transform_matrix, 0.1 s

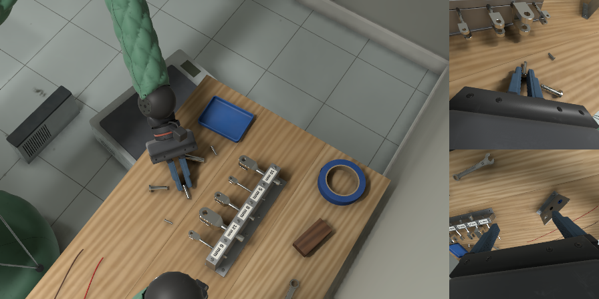R 824 144 220, 0 0 -100, 0 -100 0, 110. L 616 431 19, 65 -46 -60, -58 -82 0, 13. Camera 956 47 1268, -22 37 -90, 83 55 2
right matrix: 1.000 0.001 -0.001 0.824 0.001 -1.000 -0.003 0.144 -0.001 0.003 -1.000 0.220; gripper: 0.110
left matrix: 0.495 -0.575 0.651 0.616 -0.348 -0.818 -0.458 0.431 0.797 0.000 -0.605 0.019; gripper: 0.013

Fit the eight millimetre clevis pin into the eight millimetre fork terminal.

right matrix: 1.000 0.001 0.000 0.824 0.001 -1.000 -0.001 0.143 0.000 0.001 -1.000 0.220
left matrix: 0.533 -0.597 0.600 0.619 -0.408 -0.802 -0.436 0.431 0.742 -0.012 -0.671 0.036; gripper: 0.009
